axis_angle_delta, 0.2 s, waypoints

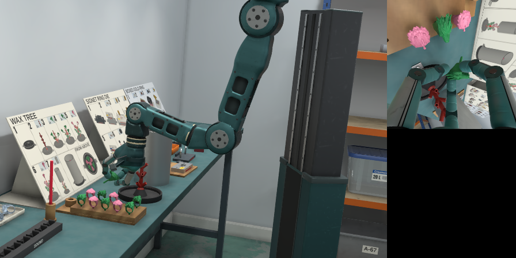R 421 -245 87, 31 -55 -78, 27 -73 62, 23, tips 0 -13 153, 22 12 152, -19 11 153. Base. Camera 567 1388 570, -22 -96 -19, -97 21 8

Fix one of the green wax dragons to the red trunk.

position: 0.6 -0.5 0.0; rotation: -0.43 0.19 0.88 18.7; gripper: 0.8; thumb: 0.0 0.3 -0.1; index: -0.2 0.0 0.0; middle: 0.4 -0.4 -0.2
base: 0.0 0.0 0.0
